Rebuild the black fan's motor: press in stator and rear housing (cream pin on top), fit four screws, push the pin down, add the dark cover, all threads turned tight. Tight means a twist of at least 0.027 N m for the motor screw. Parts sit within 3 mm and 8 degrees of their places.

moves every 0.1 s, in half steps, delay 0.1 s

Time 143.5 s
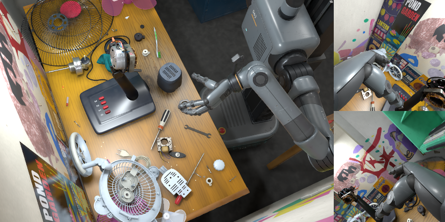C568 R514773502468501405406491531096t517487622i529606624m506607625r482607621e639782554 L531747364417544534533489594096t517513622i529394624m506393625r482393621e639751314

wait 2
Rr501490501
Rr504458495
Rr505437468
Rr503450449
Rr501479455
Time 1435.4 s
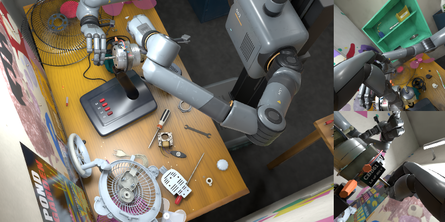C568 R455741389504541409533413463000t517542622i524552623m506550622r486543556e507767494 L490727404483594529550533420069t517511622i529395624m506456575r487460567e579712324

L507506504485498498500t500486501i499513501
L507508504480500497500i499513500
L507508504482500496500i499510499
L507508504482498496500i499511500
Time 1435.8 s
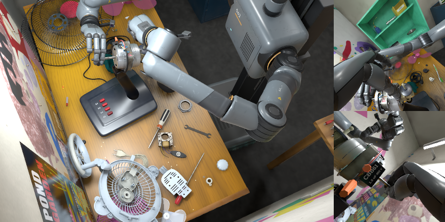C568 R455741389504541409533413463000t517542623i524552623m506550622r486543556e507767494 L491729405485597517552522417046t517496625i527412625m506456575r487460567e578708327

L505510503480498497500t500498498i499512500
L507508504482498499500t500492499i499512500
L507506504482498499500t500488500i499512500
L507506504480500497500t499488500i499507500
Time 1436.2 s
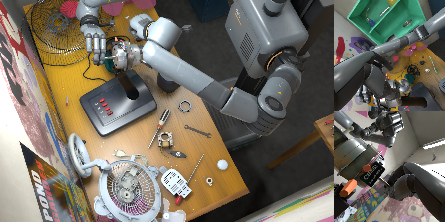C568 R455741389504541409533413463000t517542623i524552623m506550622r486543556e507767494 L491731405487599503553510416032t517489623i526427625m506456575r487460567e577704330

L507508504483500497500t500490500i500505500
L507510504488498497500t500492500i500503500
L504510500489498498500t500499500i500501500
L504510500t501490498i499514496m500500498r500500498
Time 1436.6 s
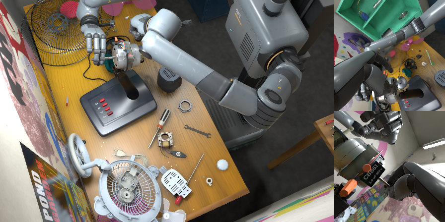C568 R455741389504541409533413463000t517542623i524552623m506550622r486543556e507767494 L492733405489599493554500416019t517479623i525432625m506456575r487460567e575701333

L503512502t500499500i500501500m500501500r500500499
L503514502t500497501r500500501
L503512499t500488498i499508498m500500499r500500499
L503510499t503472491i498526489m500500497r500500497
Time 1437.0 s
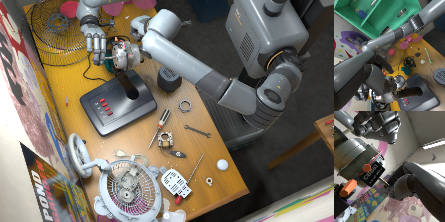C568 R455741389504541409533413463000t517542623i524552623m506550622r486543556e507767494 L492736405489599492554499416010t517473623i525437624m506457574r487460566e575702332

L503510502t500502501i501496501m500500501r500500501
L503510502t499512503m500500502r500500502
L502510501
L503510499
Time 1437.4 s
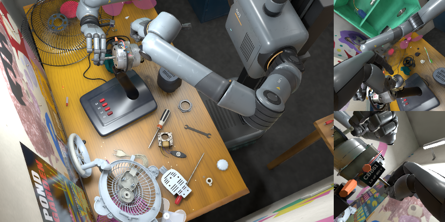C568 R455741389504541409533413463000t517542623i524552623m506550622r486543556e507767494 L492739405489599492554499416011t517473623i525434625m506456575r487460567e575703332

L503510499
hold
L503500502
L503498502
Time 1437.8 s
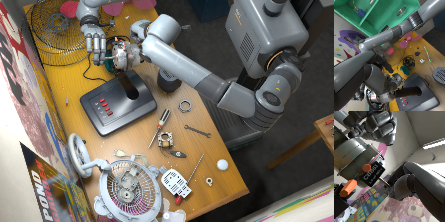C568 R455741389504541409533413463000t517542623i524552623m506550622r486543556e507767494 L492740405489599492554499416014t517475624i525433625m506456575r487460567e575703331

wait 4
Lt500496500i500504500
L504500500t500494500i499506500
hold
Lt500495500i499506500
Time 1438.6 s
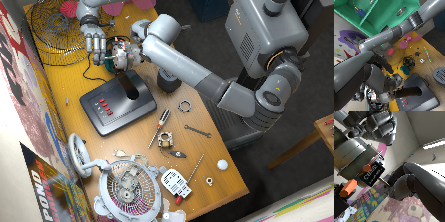C568 R455741389504541409533413463000t517542623i524552623m506550622r486543556e507767494 L492741405489599492554499416007t517471624i525437625m506456575r487460567e575703331

L503498502t500496500i499506500
Lt500496500i499506500
Lt500496500i499507500
Lt500495500i499506499
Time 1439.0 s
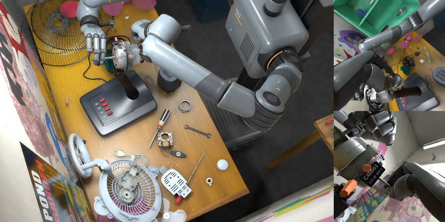C568 R455741389504541409533413463000t517542623i524552623m506550622r486543556e507767494 L492740405489599492554499416000t517466624i524444626m506456575r487460567e575703331

Lt500495500i500501499
Lt500495498i499508497
Lt502485494i498519492m500500497r500500498
Lt503481492i498524489r500500497
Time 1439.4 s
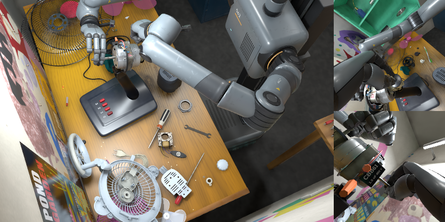C568 R455741389504541409533413463000t517542623i524552623m506550622r486543556e507767494 L493741405489599492554499416000t516463624i524446625m506456575r487460567e575703331

Lt503488496i499515494m500500497r500500497
Lm500500497r500500497
Lm500500497r500500497
Lm500500497r500500497
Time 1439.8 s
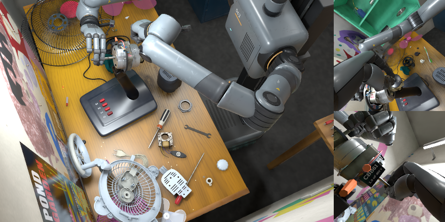C568 R455741389504541409533413463000t517542623i524552623m506550622r486543556e507767494 L492741405489599492554499416000t516463623i524448625m506456570r487460563e575703331

hold
Lm500500497r500500497
L504496500
Lm500500497r500499498
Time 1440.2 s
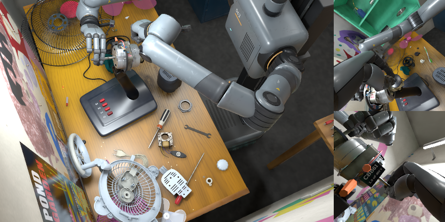C568 R455741389504540409533413463000t517542623i524552623m506550622r486543556e507767494 L492741405489599492554499416000t516463623i524448625m506456567r487460559e575703331

hold
hold
L503494499m500499498r500499499
L503492499
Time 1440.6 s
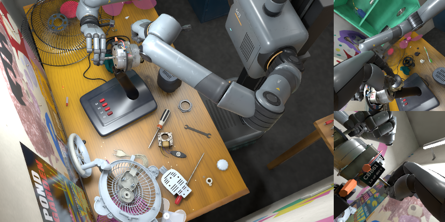C568 R455741389504540409533413463000t517542623i524552623m506550622r486543556e507767494 L493740405489599492554499416000t516463623i524448625m506456565r487459558e575703331

L504490500
L504490500
L503490499t504486495i499515494r500499499
L503490499t504483494i498518492
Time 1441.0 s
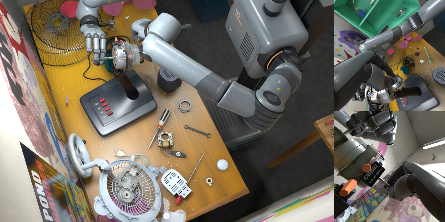C568 R455741389504541409533413463000t517542623i524552623m506550622r486543556e507767494 L493739405489599492554499416000t516463623i524448625m506455563r487458557e575703332

Lt504480492i498521490
Lt505478491i498524488
Lt506475489i498526486
Lt506473487i498528484
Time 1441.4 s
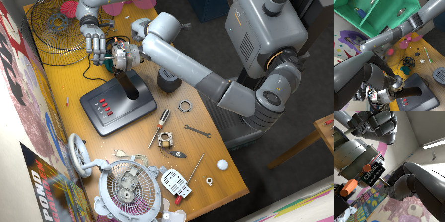C568 R454742389504541409533413463000t517542623i524552623m506550622r486543556e507767494 L492739405489599492554499416000t515463623i524448625m506455563r486457556e575703332

hold
L504498500t507473488
L504502500
L504508500
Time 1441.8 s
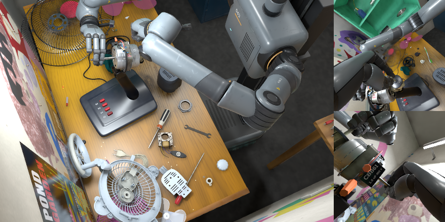C568 R454742389504541409533413463000t517542623i524552623m506550622r486543556e507767494 L493739405489599492554500416000t514461622i524449625m506455563r486457556e575703332

L503512499
R503494502500500500500 L501512498
R502494501 L503510499
hold
